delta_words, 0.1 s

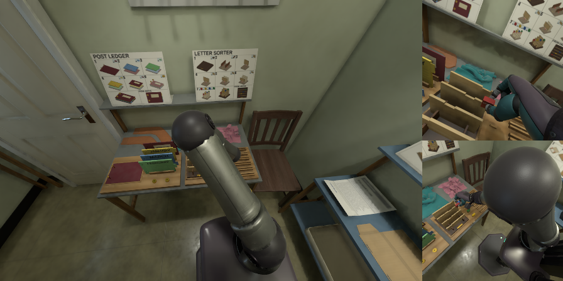R 5 677 528, -32 93 21, -11 -25 96, 2, tips 15 34 125, 16 58 126, 6 44 65, -10 42 58, -22 41 53. Base. Camera 867, 0 75 67, 100 0 0

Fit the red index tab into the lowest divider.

R left 62 down 2 near 35 tipright 3 close 2t501508498i501494498m500500500r500500500l500500500 B500500500
